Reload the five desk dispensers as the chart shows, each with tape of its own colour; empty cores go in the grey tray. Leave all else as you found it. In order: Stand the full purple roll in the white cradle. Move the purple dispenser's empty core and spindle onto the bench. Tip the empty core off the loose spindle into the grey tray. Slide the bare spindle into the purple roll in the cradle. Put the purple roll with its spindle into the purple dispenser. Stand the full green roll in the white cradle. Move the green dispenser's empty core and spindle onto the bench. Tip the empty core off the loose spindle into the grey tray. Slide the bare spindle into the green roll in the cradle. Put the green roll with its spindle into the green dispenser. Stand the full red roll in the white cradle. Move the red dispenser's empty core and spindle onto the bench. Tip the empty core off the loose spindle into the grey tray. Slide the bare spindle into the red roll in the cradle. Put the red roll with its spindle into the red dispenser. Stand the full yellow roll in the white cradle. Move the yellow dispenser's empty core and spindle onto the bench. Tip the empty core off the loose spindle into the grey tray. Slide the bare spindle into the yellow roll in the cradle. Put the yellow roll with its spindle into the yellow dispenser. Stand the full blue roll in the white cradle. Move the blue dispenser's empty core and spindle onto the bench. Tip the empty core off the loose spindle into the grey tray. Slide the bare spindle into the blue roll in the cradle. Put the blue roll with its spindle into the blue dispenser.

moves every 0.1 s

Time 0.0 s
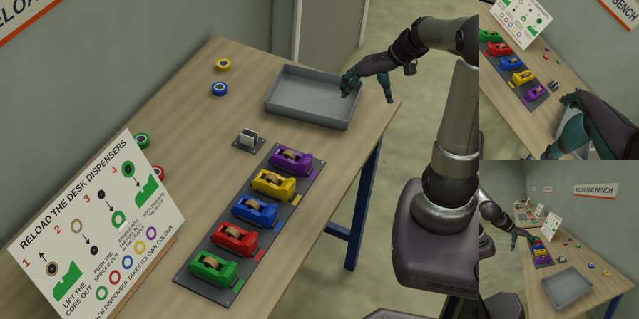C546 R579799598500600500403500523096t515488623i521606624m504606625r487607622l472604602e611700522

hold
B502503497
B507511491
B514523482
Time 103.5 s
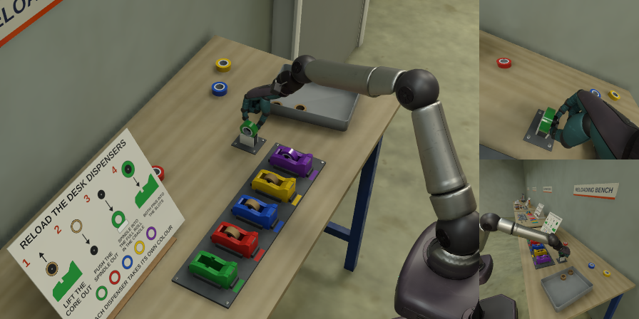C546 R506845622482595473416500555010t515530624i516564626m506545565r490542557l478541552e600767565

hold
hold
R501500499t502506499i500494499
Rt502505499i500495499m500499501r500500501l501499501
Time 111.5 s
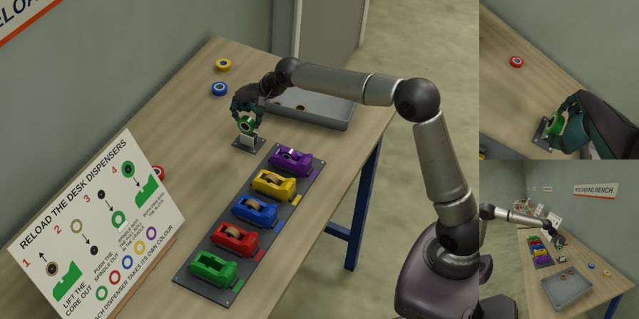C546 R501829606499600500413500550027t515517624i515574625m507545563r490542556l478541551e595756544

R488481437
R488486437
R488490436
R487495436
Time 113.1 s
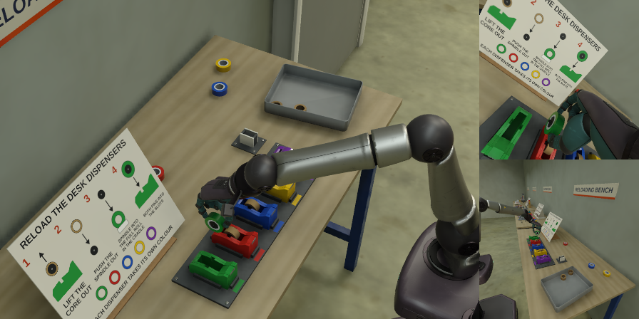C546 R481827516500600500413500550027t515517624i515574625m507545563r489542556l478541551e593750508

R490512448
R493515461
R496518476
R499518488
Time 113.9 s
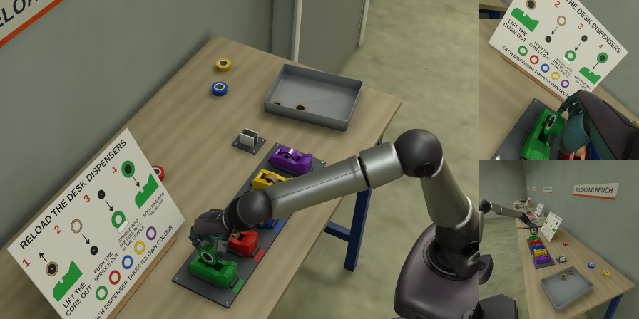C546 R478837502500600500413500550027t515517624i515574625m507545563r489542556l478541551e586754501

hold
hold
hold
R502499501
R502499502
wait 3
R502502501
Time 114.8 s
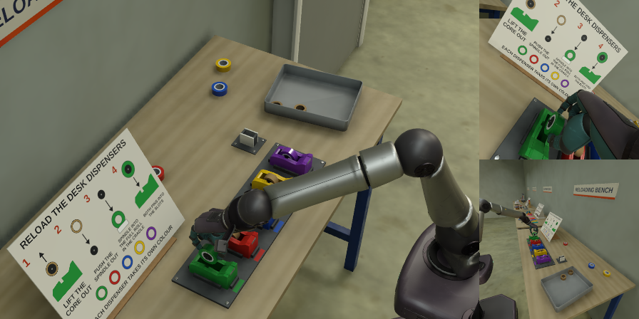C546 R478837503500600500413500550027t515517624i515574625m507545563r489542556l478541551e587754502

R502505501
R502509501499500500500
R501512501
R501513501
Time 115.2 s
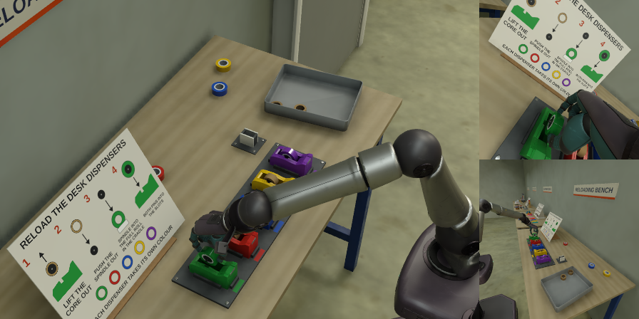C546 R478839502499600499413500550028t516517624i515574625m507545563r489542556l478541551e586754501

R502514501
R503513502t498512498r500501499l500501499
hold
hold
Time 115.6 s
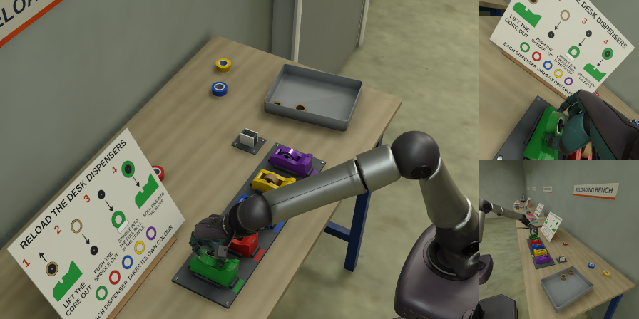C546 R478842502499600499413500550028t517516624i515574625m507545563r490543556l478542551e585755501

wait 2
R502503502
R502502501
R501501500t496513498
R501500499
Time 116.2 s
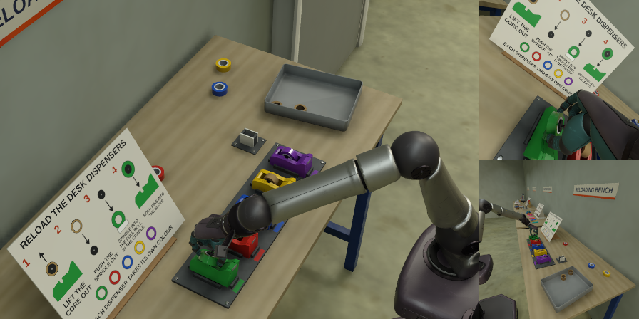C546 R478841502500600499413500550028t516516624i515574625m507545563r490543556l478542550e585755501

R500500498
R499500497
R499501497
R499501497t501513499
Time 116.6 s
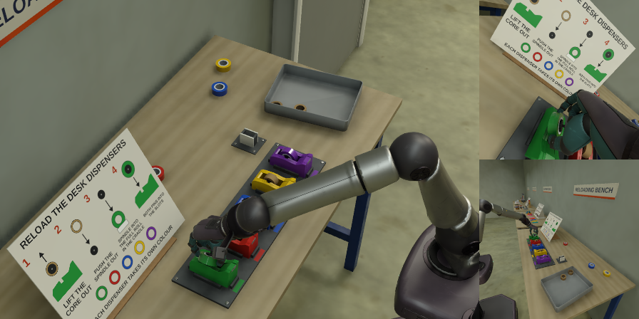C546 R477841501500600499413500550028t513516624i515574625m507545563r490543556l478542550e584755500

R500501497
R500501497
R500502498
hold
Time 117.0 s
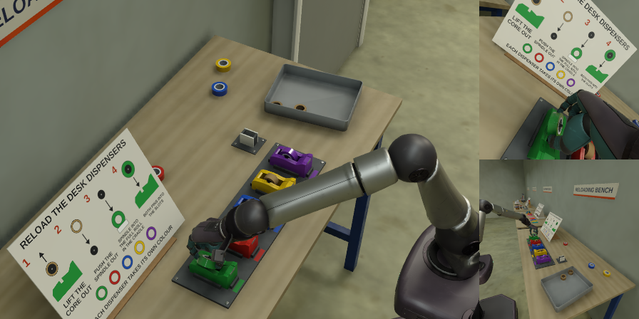C546 R476842500500600499413500550028t513516625i515574625m507545563r490543556l478542550e583756500

hold
R501500500
hold
hold
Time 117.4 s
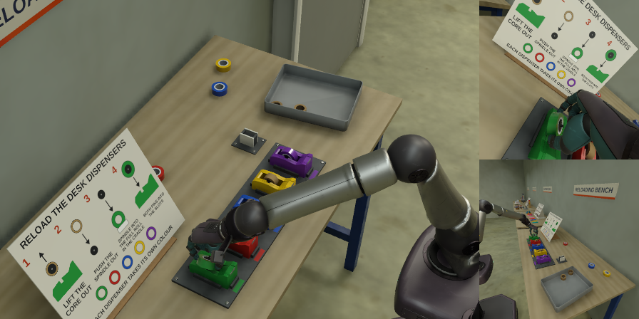C546 R476842499500600499413500550028t513516625i515574625m507545563r490543556l478542550e583756500

hold
R502498501498501503500
R503498502496502505500t502513498i501488498
R503497502492502507500
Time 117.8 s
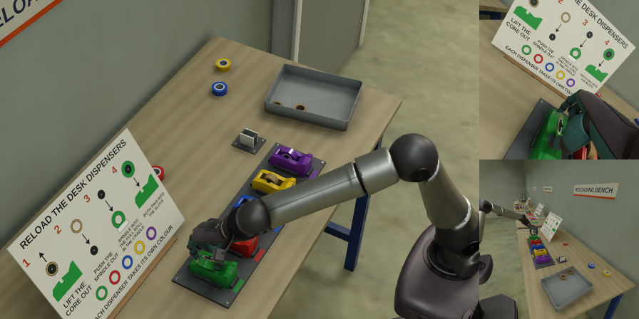C546 R476842500496600497414499551028t514516625i515574625m507545563r490543556l478542550e584756500

R503498503490501507500
R503498504488500507500
R503498504487500507500
R503498504487500507500
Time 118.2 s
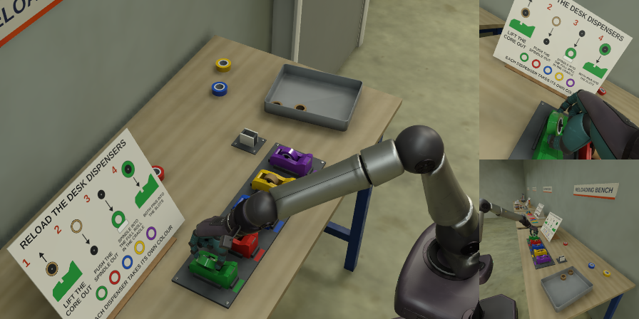C546 R477842500488598483414499552028t514516625i515574625m507545563r490543556l478542550e587753503

R503498504487500508500
R504499504487500508500
R504500505487500507500
R504501504487500507500
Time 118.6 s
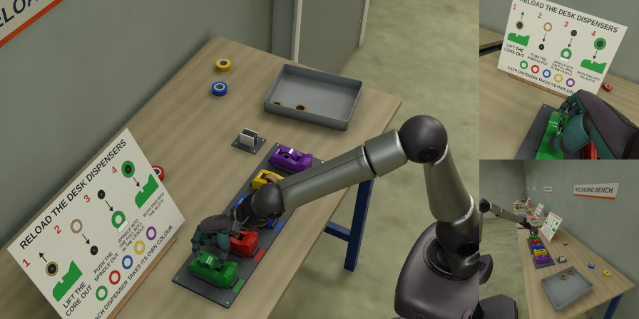C546 R477841501480593468415499552028t514516624i515574625m507545563r490543556l478542550e590752509

R504501505487500507500
R504501505487500508500
R504501505486500508500
R504501505485500509500
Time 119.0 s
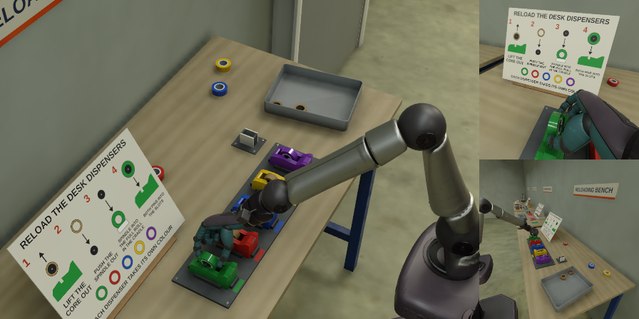C546 R478842502472585456415500552028t514516624i515574625m507545563r490543556l478542550e591751518

R504501506485500509500
R504501506485500508500
R504501505487499508500
R503500503489499506500
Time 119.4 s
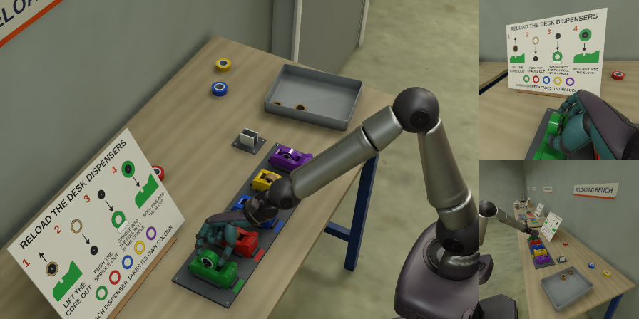C546 R478842503465573442415500552028t514516624i515574625m507545563r490543556l478542550e591754534

R503500502492500505500
hold
hold
hold
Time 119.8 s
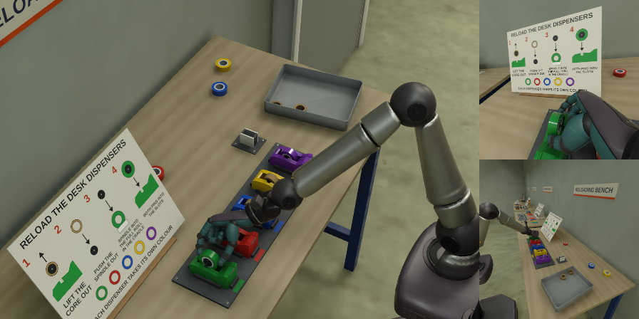C546 R479842503461568437415500552028t514516624i515574625m507545563r490543556l478542550e592756541

R501499501
Rt502514498
hold
hold
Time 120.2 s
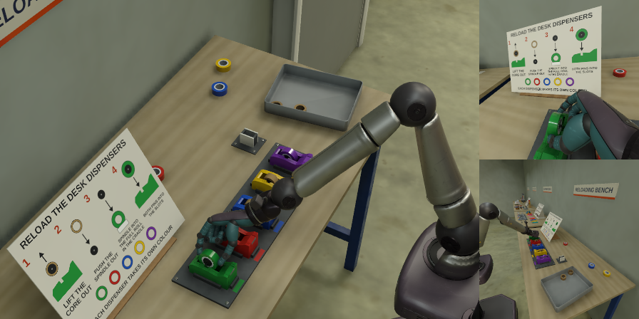C546 R479842503462568437415500552028t514516625i515574625m507545563r490543556l478542550e592756541

R501499501500499500500
R501499503
R502499503
R502500502500499500500
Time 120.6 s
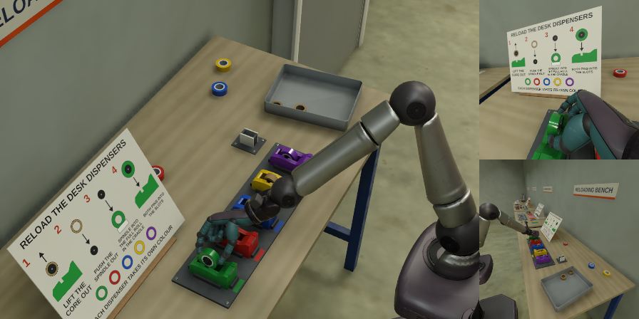C546 R479842504462568437414500551028t515516625i515574625m507545563r490543556l478542550e592757543

R502502501
hold
R501502500501500500500
R501502500
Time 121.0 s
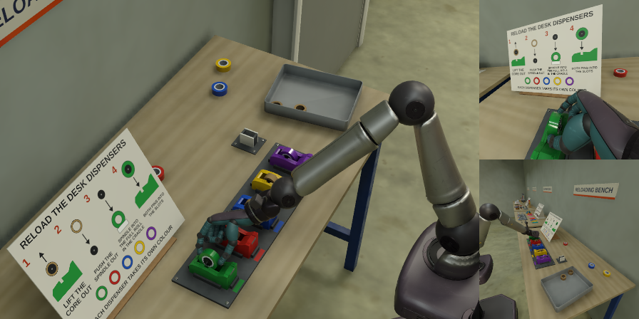C546 R479843504463568437414500551028t515516625i515574625m507545563r490543556l478542550e591757543

R501503499503500499500
R500502498504500498500
R499499496504500498500
hold
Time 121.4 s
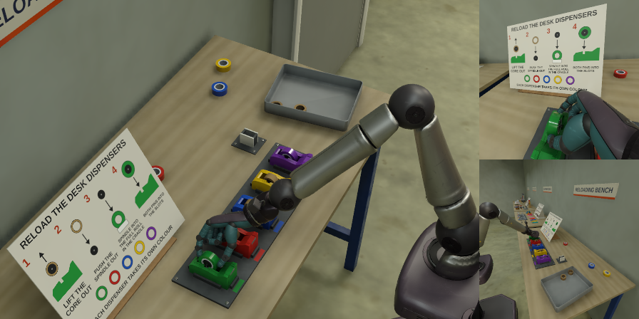C546 R478844503464571440414500551028t515516625i515574625m507545563r490543556l478542550e590756539

R500498499
R501499500
hold
R502499501
hold
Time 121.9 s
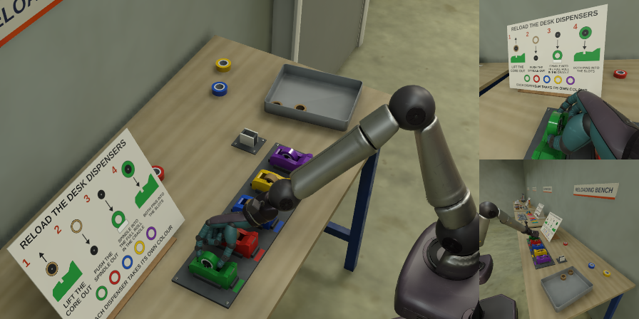C546 R478844503464572440414500551028t515516625i515574625m507545563r490543556l478542550e590756538

R502500502
hold
hold
hold
